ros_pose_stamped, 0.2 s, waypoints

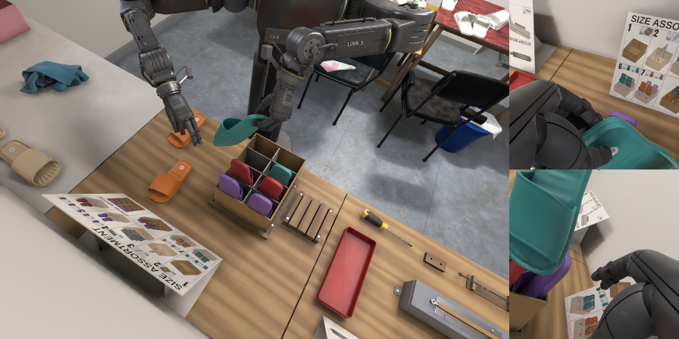R 529 -307 1070, 26 17 -95, 80 51 31, 81, tips 13 -8 104, 20 87 105, 5 86 105, -8 34 55, -18 32 50. L 551 -127 1179, -13 -55 -82, -92 -24 30, 7, tips 12 -30 104, 21 -50 105, 5 -50 105, -9 -36 47, -19 -35 43. Base. Camera 1003 -183 1690, -51 9 -86, -1 99 11
right_pose: {position: {x: 0.5290, y: -0.3074, z: 1.0700}, orientation: {x: 0.477, y: 0.865, z: 0.138, w: 0.073}}
right_gripper: {position: 0.0806}
right_thumb: {thumb_x: 0.0127, thumb_y: -0.0082, thumb_z: 0.1039}
right_index: {index_x: 0.0203, index_y: 0.0866, index_z: 0.1052}
right_middle: {middle_x: 0.0049, middle_y: 0.0861, middle_z: 0.1055}
right_ring: {ring_x: -0.0080, ring_y: 0.0340, ring_z: 0.0553}
right_little: {little_x: -0.0176, little_y: 0.0323, little_z: 0.0502}
left_pose: {position: {x: 0.5510, y: -0.1269, z: 1.1787}, orientation: {x: 0.779, y: -0.552, z: 0.113, w: 0.274}}
left_gripper: {position: 0.0075}
left_thumb: {thumb_x: 0.0125, thumb_y: -0.0296, thumb_z: 0.1041}
left_index: {index_x: 0.0205, index_y: -0.0496, index_z: 0.1052}
left_middle: {middle_x: 0.0054, middle_y: -0.0498, middle_z: 0.1047}
left_ring: {ring_x: -0.0089, ring_y: -0.0359, ring_z: 0.0468}
left_little: {little_x: -0.0186, little_y: -0.0350, little_z: 0.0426}
base: {forward: 0.0000, left: 0.0000, turn_left: 0.000}

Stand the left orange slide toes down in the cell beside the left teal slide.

right_pose: {position: {x: 0.5200, y: -0.3521, z: 0.9801}, orientation: {x: 0.343, y: 0.935, z: 0.036, w: 0.083}}
right_thumb: {thumb_x: 0.0126, thumb_y: -0.0087, thumb_z: 0.1041}
right_index: {index_x: 0.0197, index_y: 0.0859, index_z: 0.1051}
right_middle: {middle_x: 0.0050, middle_y: 0.0858, middle_z: 0.1055}
right_little: {little_x: -0.0174, little_y: 0.0323, little_z: 0.0503}
left_pose: {position: {x: 0.5374, y: -0.1199, z: 1.1719}, orientation: {x: 0.702, y: -0.683, z: 0.076, w: 0.184}}
left_gripper: {position: 0.0000}
left_thumb: {thumb_x: 0.0144, thumb_y: -0.0438, thumb_z: 0.0996}
left_index: {index_x: 0.0185, index_y: -0.0431, index_z: 0.1028}
left_middle: {middle_x: 0.0049, middle_y: -0.0432, middle_z: 0.1020}
left_ring: {ring_x: -0.0082, ring_y: -0.0352, ring_z: 0.0474}
left_little: {little_x: -0.0180, little_y: -0.0340, little_z: 0.0435}
base: {forward: 0.0002, left: -0.0001, turn_left: 0.000}
